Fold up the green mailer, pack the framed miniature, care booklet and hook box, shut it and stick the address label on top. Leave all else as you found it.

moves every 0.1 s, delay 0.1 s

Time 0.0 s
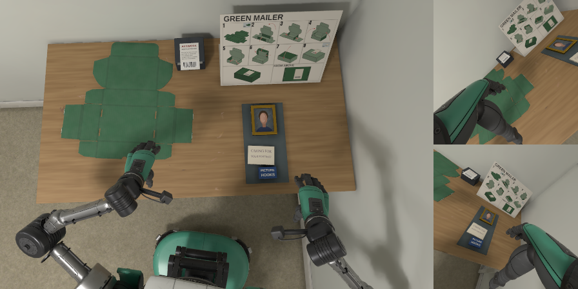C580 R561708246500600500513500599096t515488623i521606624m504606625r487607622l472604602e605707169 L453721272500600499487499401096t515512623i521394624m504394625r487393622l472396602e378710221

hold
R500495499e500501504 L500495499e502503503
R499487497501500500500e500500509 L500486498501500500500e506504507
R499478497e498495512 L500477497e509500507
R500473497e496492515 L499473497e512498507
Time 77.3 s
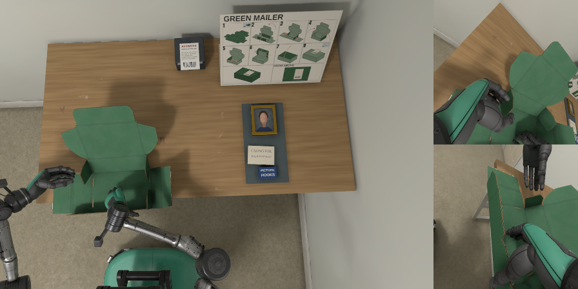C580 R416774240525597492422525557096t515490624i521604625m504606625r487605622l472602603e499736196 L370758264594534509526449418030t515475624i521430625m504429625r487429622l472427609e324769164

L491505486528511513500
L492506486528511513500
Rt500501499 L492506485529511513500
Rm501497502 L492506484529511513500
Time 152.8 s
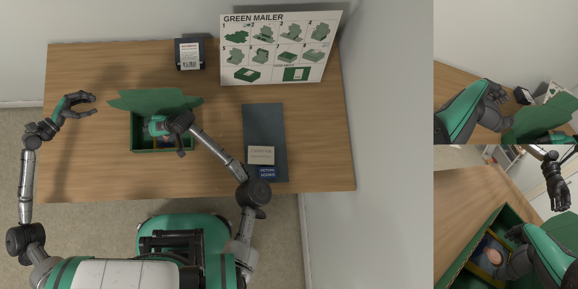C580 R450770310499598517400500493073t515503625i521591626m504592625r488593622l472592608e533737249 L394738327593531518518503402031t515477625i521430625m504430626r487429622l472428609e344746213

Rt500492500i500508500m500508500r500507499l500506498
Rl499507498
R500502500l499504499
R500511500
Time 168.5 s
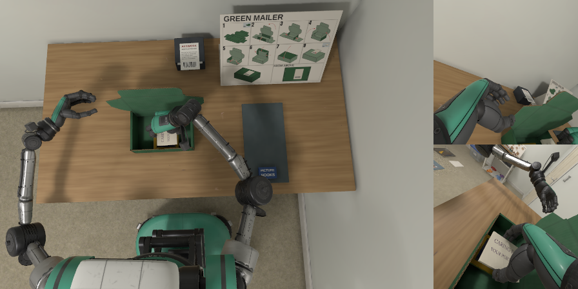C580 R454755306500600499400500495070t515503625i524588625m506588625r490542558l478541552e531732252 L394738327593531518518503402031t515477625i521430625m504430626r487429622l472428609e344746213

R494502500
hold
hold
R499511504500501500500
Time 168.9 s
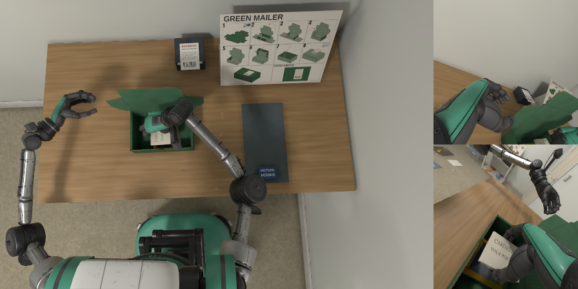C580 R450756306500600500400500496070t515503625i524588625m506588625r490542558l478541552e528732253 L394738327593531518518503402031t515477625i521430625m504430626r487429622l472428609e344746213

R498524507500502500500
R498531505500502500500
R499529501
R500523499
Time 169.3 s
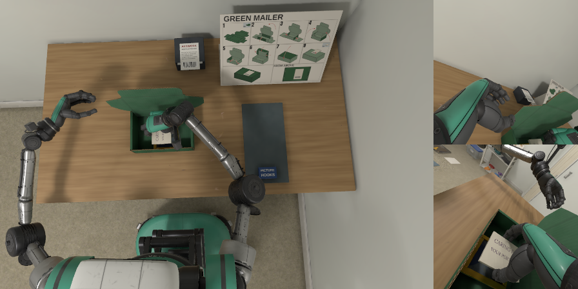C580 R449765309500600500400500498070t515503625i524588625m506588625r490542558l478541552e527736252 L394738327593531518518503402031t515477625i521430625m504430626r487429622l472428609e344746213

R501516499t500506500i500496500r500501500
R500511500t500502500i500499500m500499500r500501500
R500510500t500499500i500501500m500501500r500499500
R500506500t500499500i500502500m500502500r500499500
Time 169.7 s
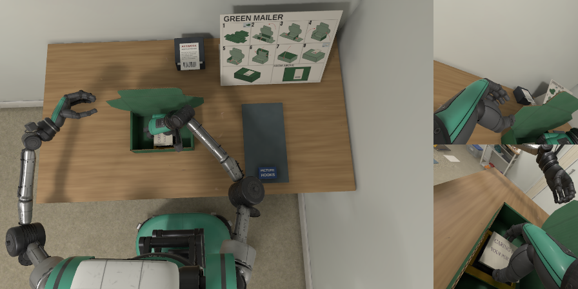C580 R449773308500600500400500498071t515502624i524587625m506588625r490542558l478541552e527739250 L394738327593531518518503402031t515477625i521430625m504430626r487429622l472428609e344746213

Rt500499500i500502500m500502500
Rt500498500i500503500m500503500
R501500500t500494500i500507500m500507500r500500501l500499501
R501498500t500490500i500509500m500509500r500499504l501498503
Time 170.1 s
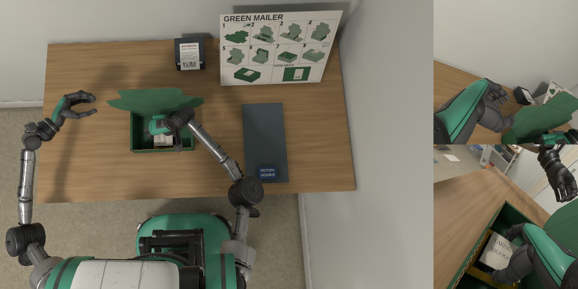C580 R449774308500600500400500498074t515501624i524590625m506591625r490541558l478541552e527740250 L394738327593531518518503402031t515477625i521430625m504430626r487429622l472428609e344746213

R500493499t500489499l500499503
R500481498t500495499m500503500l501498503
R500470497t500502500r500500502l500499504
R501462492r500500502e507485504
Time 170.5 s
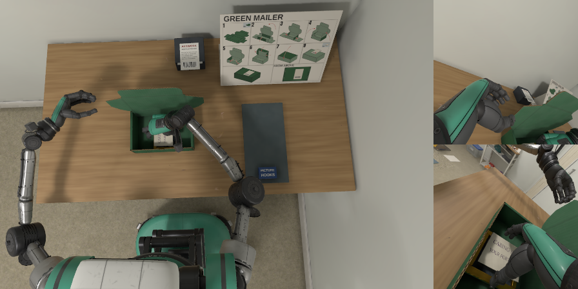C580 R449771308500600500400500498094t515490624i524599625m506599625r490540561l478540555e527739251 L394738327593531518518503402031t515477625i521430625m504430626r487429622l472428609e344746213

R505461487r500500502l500501503e512485502
R518467484t500501500r500500502l501500502
R532476482r500500502
R547487480r500500502l500500501
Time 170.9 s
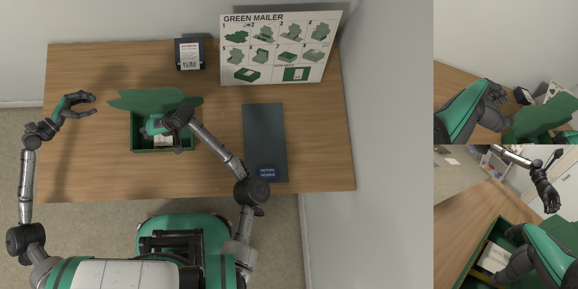C580 R452756304500600501400500498091t515494624i524599625m506599625r490540564l479539559e532733251 L394738327593531518518503402031t515477625i521430625m504430626r487429622l472428609e344746213

R558495479
R563498479
R564498479
R564499478e545494463
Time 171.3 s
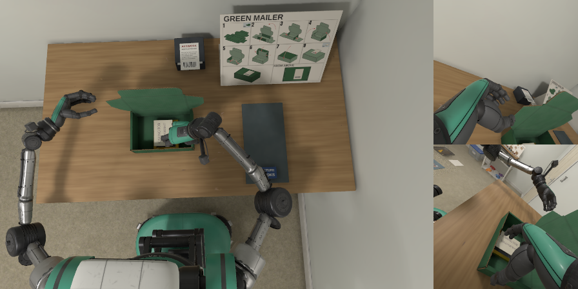C580 R474752295500600501400500498090t515494624i524599625m506599625r490540566l478539560e551735241 L394738327593531518518503402031t515477625i521430625m504430626r487429622l472428609e344746213

R564499479e542490460
R564499479e538487458
R564499479
R564499478
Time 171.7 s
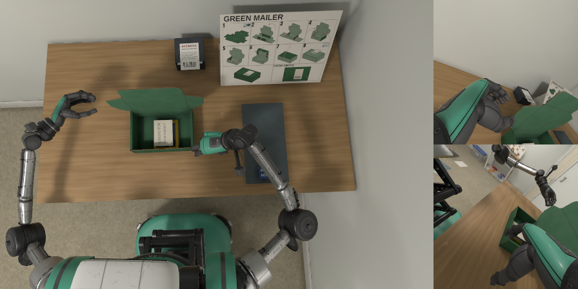C580 R501751286500600501400500498090t515494624i524599625m506599625r490540566l478539560e568731224 L394738327593531518518503402031t515477625i521430625m504430626r487429622l472428609e344746213

R563499479
R559502480
R554506482
R547511485
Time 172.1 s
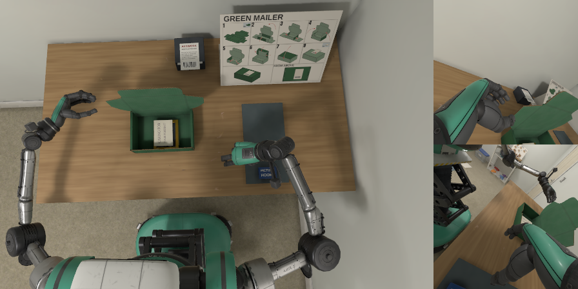C580 R527751277500600500400500498090t515494624i524599625m506599625r490540566l478539560e580721206 L394738327593531518518503402031t515477625i521430625m504430626r487429622l472428609e344746213

R540515487
R533520489
R528523491
R525525491
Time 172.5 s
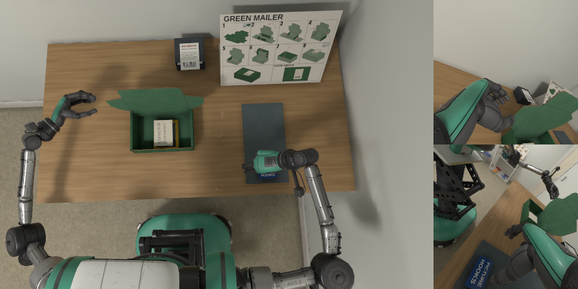C580 R544757271500600500400500498090t515494624i524599625m506599625r490540566l478539560e583711194 L394738327593531518518503402031t515477625i521430625m504430626r487429622l472428609e344746213

R523523492
R515514495
hold
R500500499
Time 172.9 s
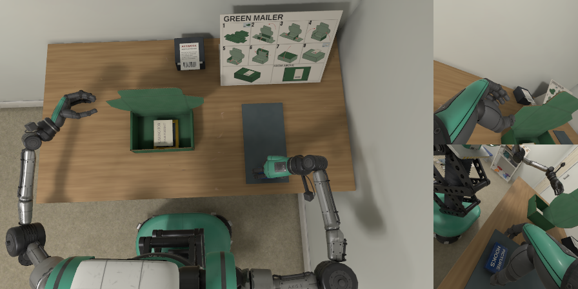C580 R553766268499600500400499498090t515494624i524599625m506599625r490540566l478539560e583707191 L394738327593531518518503402031t515477625i521430625m504430626r487429622l472428609e344746213

hold
hold
Ri499501500m500501500r500500501
R500500500t500498500i498503500m499502500r499499514l501499504
Rt500495499i498504499m499505500r498510539l501500525
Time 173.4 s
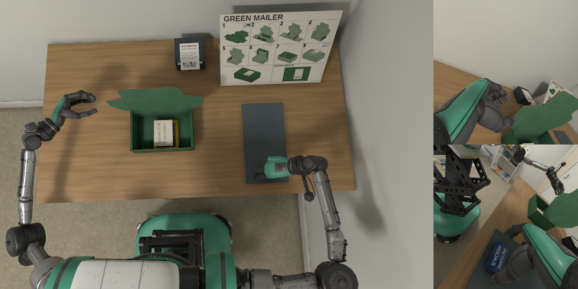C580 R553766268500600500400500498091t515494624i524599625m506599625r490540566l478539560e583706191 L394738327593531518518503402031t515477625i521430625m504430626r487429622l472428609e344746213

Rt500494499i498504499m498506500r496544554l497523546
Ri499504499r498561542l492558540
Rm499503500r499552517l492563518
Rr501530500l496539499
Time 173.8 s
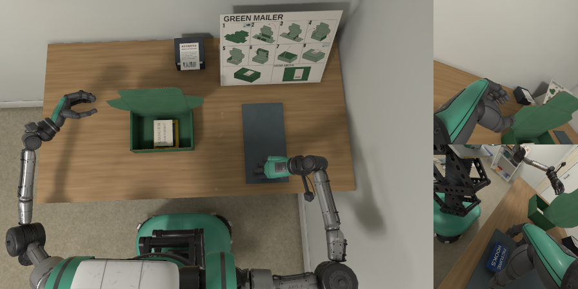C580 R553767268500600500400500498096t515488623i521605624m504605625r487576622l476560606e583707191 L394738327593531518518503402031t515477625i521430625m504430626r487429622l472428609e344746213

Rr500513498l500516494
R500501500t500503501i500493501m500497500r500500499l501502499
R501509500t500505501m500495500r500497499
R501517499500499500500m500495500l500498501
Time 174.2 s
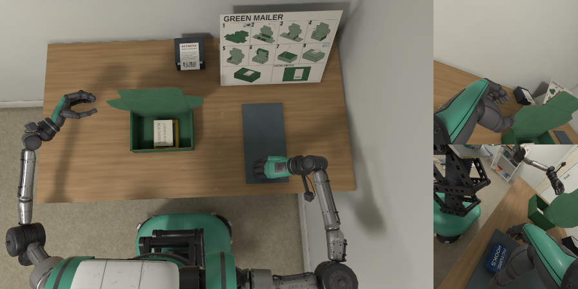C580 R553767268500600500400500498096t515488623i521604624m504606625r488605622l472601604e583707191 L394738327593531518518503402031t515477625i521430625m504430626r487429622l472428609e344746213

R501519499t500504501m500496500r500498500
R501517500500499500500t500506501i500496501m500499500r500493500l500495502
R500513500t500503500i500496500m500498500r500497500l499500500
R500510500t500508500i500491500m500493500r500494500l500497502
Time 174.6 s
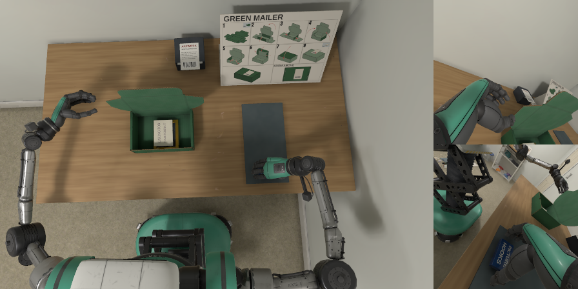C580 R553774268500600500400500496091t515494625i521599625m504601625r488599622l472598605e583709193 L394738327593531518518503402031t515477625i521430625m504430626r487429622l472428609e344746213

R500506499t500510500i500489500m500488500r500491500l500493503
Rt500511500i500488500m500488500r500488500l501493503
Rt500510500i500494500m500488500r500490500l501490502
R500499500t500498500i499500500m500495500l500495501
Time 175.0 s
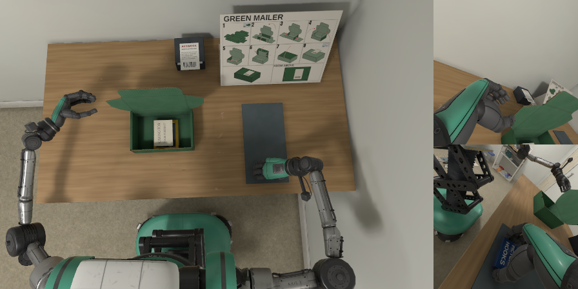C580 R553777268500600500400500496069t515504625i521587625m504590625r488589621l472591609e583710193 L394738327593531518518503402031t515477625i521430625m504430626r487429622l472428609e344746213

Ri500501500m500495500r500501500l500496500
Rt500505500i500497500m500501500r500499500l500497500
Rt500513500i500494500m500501500
Rt500517500i500492500m500499500r500498500
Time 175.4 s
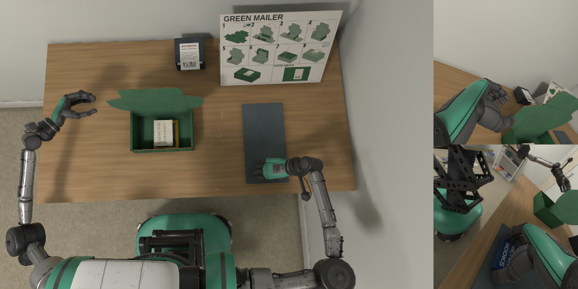C580 R553777268500600500400500496069t515502625i521586625m504585625r488586622l473585609e583710193 L394738327593531518518503402031t515477625i521430625m504430626r487429622l472428609e344746213

Rt500514500m500497500
Ri500492500m500496500l500499500
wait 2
R500488500
R500475500
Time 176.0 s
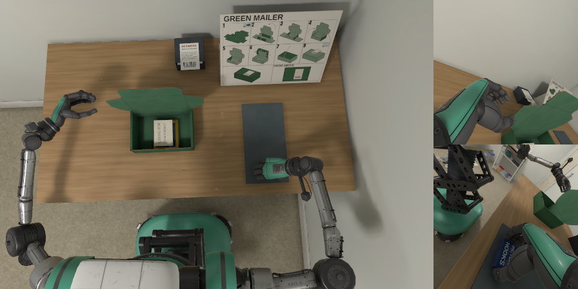C580 R553777268500600500400500496066t515505625i521585625m504586626r487586622l473582609e583710193 L394738327593531518518503402031t515477625i521430625m504430626r487429622l472428609e344746213

R500462500
R498456501
R490457504
R478464509
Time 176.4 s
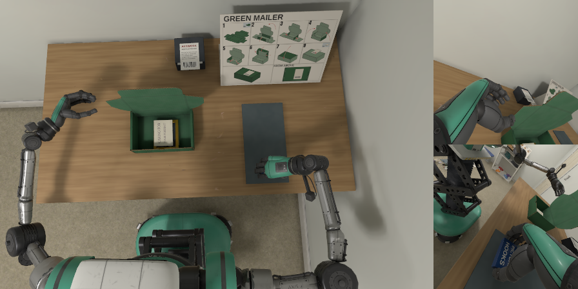C580 R553763268500600500400500496066t515505625i521585625m504586626r487586622l473582609e583706191 L394738327593531518518503402031t515477625i521430625m504430626r487429622l472428609e344746213

R461478516
R448490521e493538534
R441496524e487540541
R439497525e481536546
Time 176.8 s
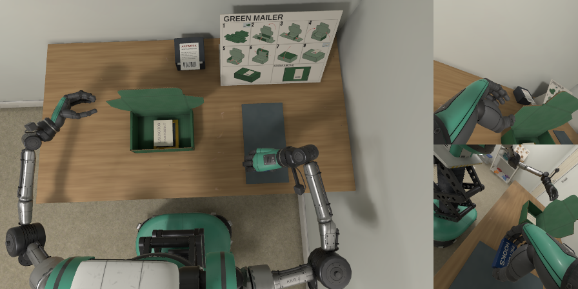C580 R538753274500600499400500496066t516505625i521585625m504586626r487586622l473582609e582717200 L394738327593531518518503402031t515477625i521430625m504430626r487429622l472428609e344746213

R438498525e476530547
R437498525e471524547
R438497525501499501500e467518545
R438498524e465513543
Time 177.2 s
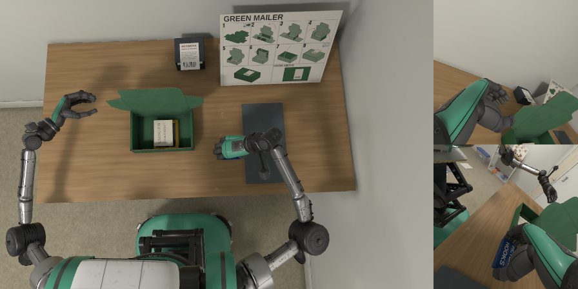C580 R513751285500600499400500496066t515505625i521585625m504586626r487586622l473582609e572730220 L394738327593531518518503402031t515477625i521430625m504430626r487429622l472428609e344746213

R438499524t499513500e462508541
R438500524
R439499524
R441501522
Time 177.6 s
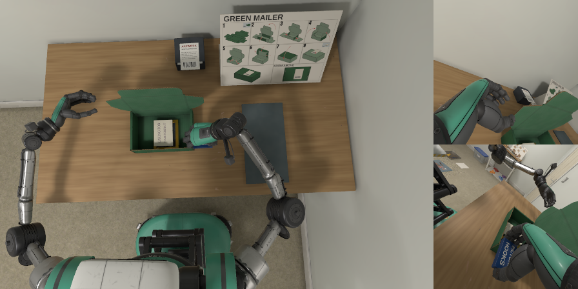C580 R486750296500600499400500495066t515505625i521585625m504586626r487586622l473582609e555733238 L394738327593531518518503402031t515477625i521430625m504430626r487429622l472428609e344746213

R444505519
R447510515
R449514511
R455516508
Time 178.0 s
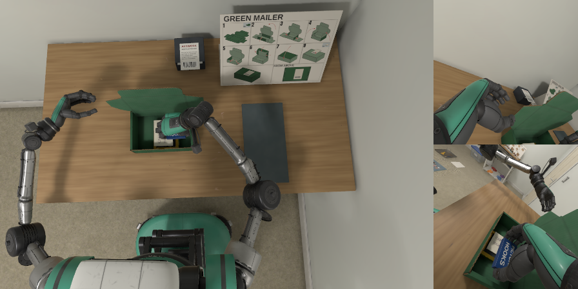C580 R462752304500600499400500495066t515505625i521585625m504586626r487586622l473582609e537733249 L394738327593531518518503402031t515477625i521430625m504430626r487429622l472428609e344746213

R472512504
hold
hold
hold
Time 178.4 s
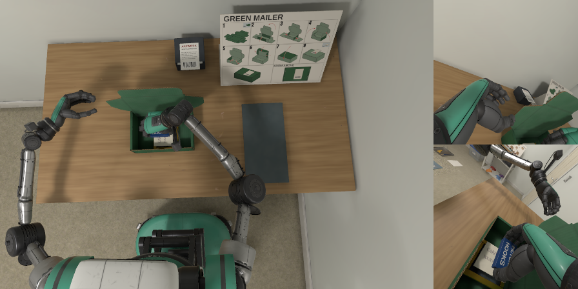C580 R449756306500600500400500495066t515505625i521585625m504586626r487586622l473582609e527734252 L393738327593531518518503402031t515477625i521430625m504430626r487429622l472428609e344746213

hold
hold
R502508507500502500500
R503516512500504500500
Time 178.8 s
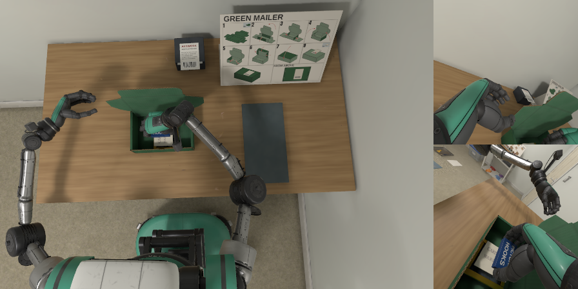C580 R450756306500600500400500495066t515505625i521585625m504586626r487586622l473582609e528734252 L394738327593531518518503402031t515477625i521430625m504430626r487429622l472428609e344746213

R502524509e501505498
R501526503
R501523500
R500516499500501500500t500510500i500494500
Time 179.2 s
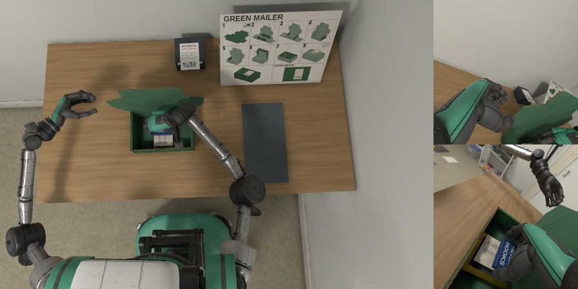C580 R451765309500600500400500499066t515505625i521585625m504586626r487586622l473582609e528736251 L394738327593531518518503402031t515477625i521430625m504430626r487429622l472428609e344746213

R500512499t500503500i500498500m500499500r500499500
R500510499t500499500i500501500m500501500r500501500
R500506500t500499500i500502500m500502500r500502500l500502500
Rt500499500i500502500m500503500r500503500l500503500
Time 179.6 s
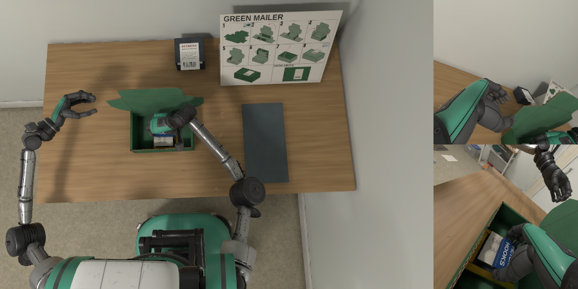C580 R451771309500600500400500500067t515504625i521586625m504586626r487587622l473582609e528739250 L394738327593531518518503402031t515477625i521430625m504430626r487429622l472428609e344746213

Rt500498500i500503500m500503500r500503500
R500499500t500494500i500507500m500508500r500507500l501504500
R500497500t500492500i500510500m500512500r500509500l500510497
R500493500t500495500m500512500r500507500l500510497
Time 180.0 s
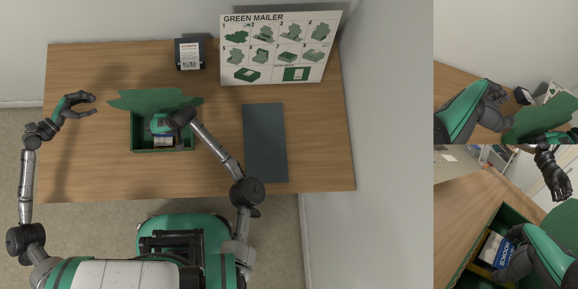C580 R451772309500600500400500500078t515499625i521592626m504592625r487593622l473587609e528739250 L394738327593531518518503402031t515477625i521430625m504430626r487429622l472428609e344746213

R500482499t500499500m500504500l499508497
R500470497m500499500l500503499
R502461494l500502499
R505458492500500501500t500501500i500498500m500498500r500498500l500489503
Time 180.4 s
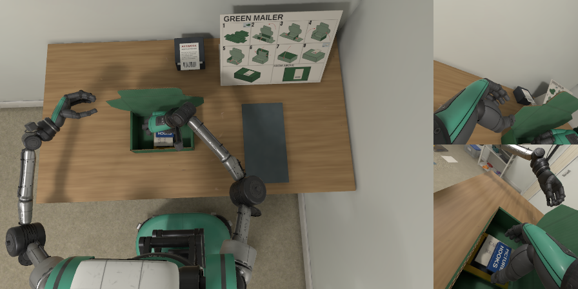C580 R451763308500600500400500500087t515497625i521597625m504598625r487598622l472596606e528737251 L394738327593531518518503402031t515477625i521430625m504430626r487429622l472428609e344746213

R516463491500501505500t500507500i500492500m500493500r500492500l500484503
R529470493501502509500t500511500i500488500m500488500r500488500l500481502
R544479495500503513500t500510500i500489500m500488500r500488500l500487500e540506481
R553483497500503516500t500510500i500489500m500488500r500488500l500495500e545510474
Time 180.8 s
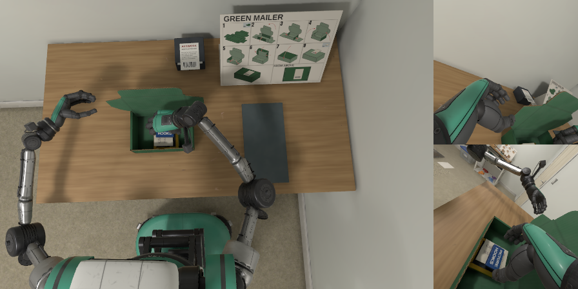C580 R459748305491600502400491502069t515505625i521588626m504589625r487588622l473578609e535734250 L394738327593531518518503402031t515477625i521430625m504430626r487429622l472428609e344746213

R558486497501503518500t500510500i500488500m500488500r500488500l500496500e543512469
R558488497501504518500t500509500i500488500m500488500r500488500e538512467
R558487497500504518500t500509500i500495500m500489500r500495500e533509468
R557489498499504518500t500509500i500494500m500495500r500495500
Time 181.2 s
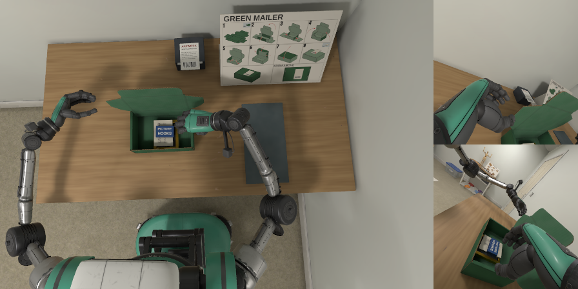C580 R482742304466594504406466506044t515516625i521574626m504575626r487574622l472573609e553738237 L394738327593531518518503402031t515477625i521430625m504430626r487429622l472428609e344746213

R552490501498505517500t500504500m500497500
R544492504495508516500i500499500
R532495509490511515500t500505499i500497499m500498499
R522497513485513515500t500502500i500499500m500499500
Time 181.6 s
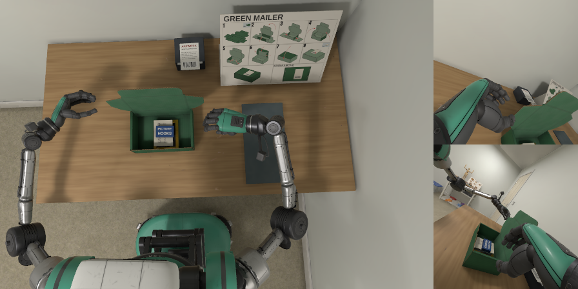C580 R501737305444583505419445517035t515521625i521571626m504570626r487571622l472573609e562742226 L394738327593531518518503402031t515477625i521430625m504430626r487429622l472428609e344746213

R511499517481515514500i500499500
R504501520479517513500
R501502521478517512500e501501498
R501502520477518512500
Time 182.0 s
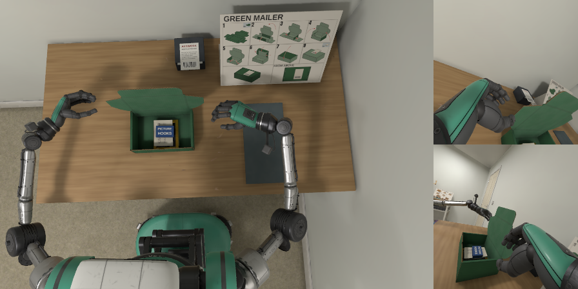C580 R505737312429570498438439550031t515523625i521569625m504570625r487571622l472573609e562744225 L394738327593531518518503402031t515477625i521430625m504430626r487429622l472428609e344746213

R501501520477518512500
R500502520477518512500
R500502520477518513500
R500502520477518513500
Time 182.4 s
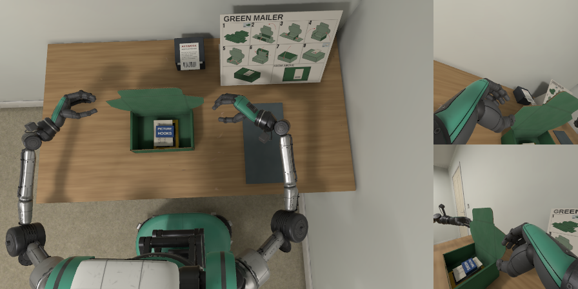C580 R505737320417555496465453581031t515523625i521570625m504570625r487571622l472573609e563744224 L394738327593531518518503402031t515477625i521430625m504430626r487429622l472428609e344746213

R499502519477518512500
R499501519477518512500
R499501519477518512500
R500501518479517511500
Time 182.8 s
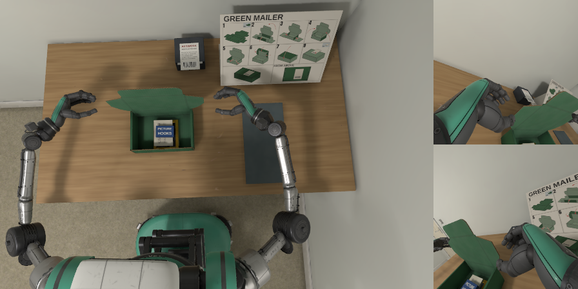C580 R504737329408538502495481598031t515523625i521570625m504570625r487571622l472573609e564743223 L394738327593531518518503402031t515477625i521430625m504430626r487429622l472428609e344746213

R500500511487511507500
R500500503495505503500
R500500500
hold
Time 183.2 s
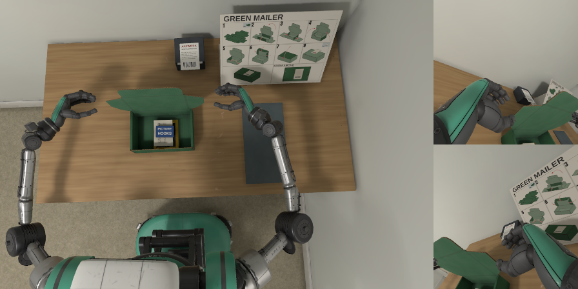C580 R504737333405530510509497600031t515523625i521570625m504570625r487571622l472573609e566740223 L394738327593531518518503402031t515477625i521430625m504430626r487429622l472428609e344746213

R497499500t500504500i500497500m500497500r500497500l500497500e501497500 L502499500t500496500i500503500m500503500r500504500l500503500
R484499498t500505499i500498500m500499500r500495500l500494500e500496502 L514499504t500496499i500502499m500501499r500506500l500505500
R472499497t501514497i499493499m500496499r500493500l500493500 L527498507t501487497i500507499m500504499r500507500l500506500
R467499497t500505500i500496500m500495500r500496500l500497500 L532499506t500496500i500504500m500505500
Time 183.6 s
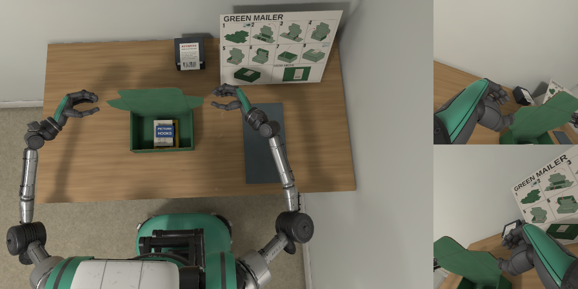C580 R500737333405531509509497600026t515527624i521567625m504568625r487567622l472569609e566739223 L398738328593531518518503402026t515473624i521433625m504432625r487433622l472431609e344746214

R470499498i500495500r500494500l500495500 L528499503t500498501r500506499l500505500
R476499498t499499501i500496500m500496500r500494500l500495500 L519499501t499500501i500503500m500504500r500506499l500505500
R484499499t500503500i500495500m500495500 L511499500t500497500i500504500m500505500r500506500l500505500
R492500499t500504500i500495500m500495500r500494500l500495500 L505500500t500495500i500504500m500505500r500505500l500505500
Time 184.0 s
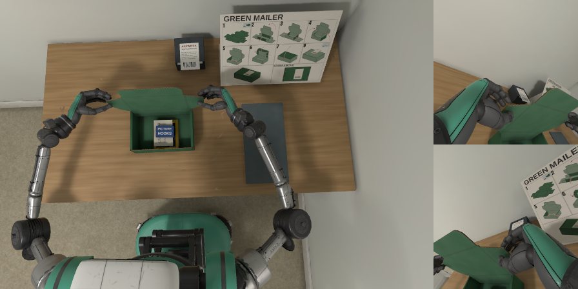C580 R488737332405531510509497600015t515532624i521561625m504562625r487560622l472563609e564739226 L408738329593531518518503402016t515469624i521437625m504437625r487441621l472437609e347747217

R497499499t500504500i500496500m500495500r500494500l500495500 Li500504500m500505500r500505500l500505500
Rt500504500i500495500m500495500r500494500l500495500 Lt500496500i500504500m500505500r500505500l500505500
Rt500504500i500495500m500495500r500495500l500495500 Lt500495500i500504500m500505500r500505500l500505500
Rt500504500i500495500m500495500r500500499l501495500 Lt500495500i500504500m500505500l500505500
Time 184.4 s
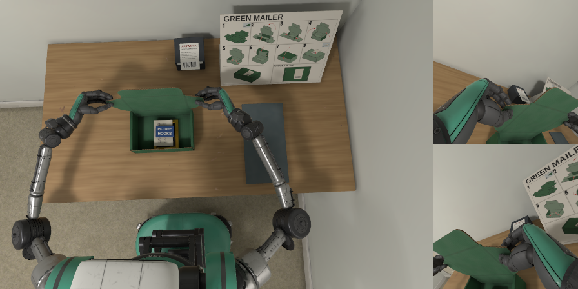C580 R487736332405531510509497600005t515537624i521556625m504556625r487554622l472557609e564739226 L409738329593531518518503402006t515464624i521442625m504443625r487446622l472443609e347747218

Rt500502500i500496500m500497500r500499499 Lt500501500i500505500m500505500r500501500
R500500500t501513495i499494497m500497498r501497498l500497500 Lt500501499i500505500m500504500
Rt503525489i499488494m500495496l500498500 Lt500495499i500503500m500501500r501502499l500502500
Rt504532483i499484491m500493495r501496498 Lt501481494i500505497m500503498r501503499l500502500
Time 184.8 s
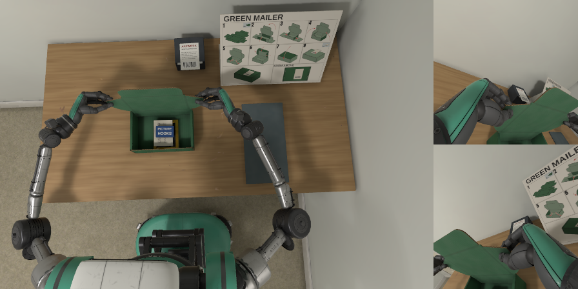C580 R487736332405531510509497600000t515539624i521552625m504553625r487553621l472552609e564739226 L408738329593531518518503402002t515464625i521447626m504448626r487447622l472447609e347747218

Rt504530484i499484492 Lt503470488i499511494m501505496r501504498
Ri500483492m501491496l500499500 Lt504465483i499516492m501509495r501505498
Rt504529486i502482492 Lt504468484m501510495r501506497
Rt504528486 Li498517492
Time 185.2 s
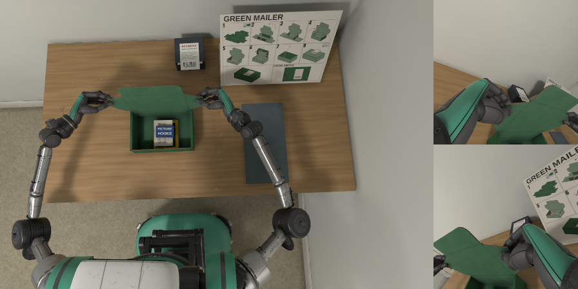C580 R487736332405531510509497600000t515541623i517553625m504553625r488553621l472551609e563739226 L409738329593531518518503402000t516459624i522447625m504447625r488448622l472449609e347747218

R501500499500501500500 L499499500500498499500
R500499498500507500500 L500499498501493500500
R500500495500512499500 L501499496501488501500r500505498
R499499492502514499500 L503499494502485500500
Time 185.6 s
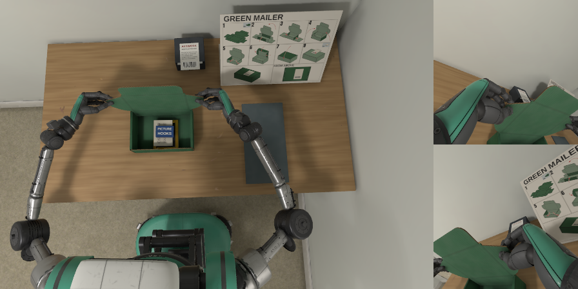C580 R487737332406531516516497599000t517541624i523552625m505553625r488553621l472551609e565738226 L408738330592532524524503403000t517460625i527448625m504448625r488448622l472449609e346747217

R497499490503513500500 L504499492503486500500
R495499490504512500500e497523489 L505499491504487500500e506519488
R493500490504513500500e488539489 L506499490504487500500i492517491r501506497e517532489
R491501487504514500500e481546487 L510500487504487500500
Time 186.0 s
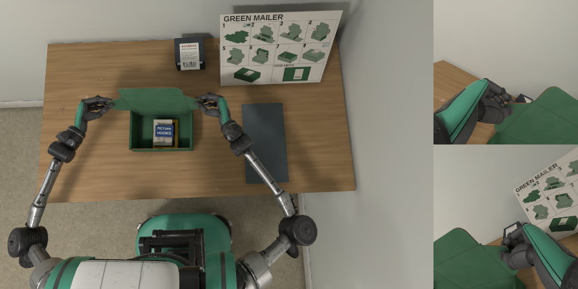C580 R487737329412531535534492594000t517541623i524553625m505553625r488553621l472551609e568738221 L409738327585531543543508410000t517460624i527448625m504448625r487448622l472449609e344749211

R489499484504513501500 L512499485504488500500
R489499484503509501500 L513499485503491500500
R489500486502506501500 L512500488502494500500r501502499
R490500490501503500500 L510501492
